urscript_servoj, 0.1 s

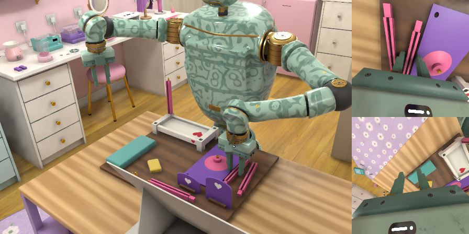R joints 112 47 -81 95 -130 132 -58, 524 -243 1026, 0 0 -100, -87 50 0, 33. L joints 91 58 -95 118 105 -96 90, 441 274 796, 1 1 -100, 0 -100 -1, 30. Torso joints 230. Base. Camera 1234 686 1501, -67 -56 -49, -61 79 -5
servoj([1.9492, 0.8209, -1.4086, 1.6612, -2.2687, 2.3031, -1.0187]) # right
rq_move(178) # right
servoj([1.5820, 1.0154, -1.6646, 2.0508, 1.8369, -1.6792, 1.5738]) # left
rq_move(184) # left
set_torso([0.230])
set_base([0.000, 0.000, 0.0000])

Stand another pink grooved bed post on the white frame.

servoj([1.5697, 1.0134, -1.6656, 2.0451, 1.8213, -1.6686, 1.5675]) # left
set_base([0.000, 0.000, 0.0001])
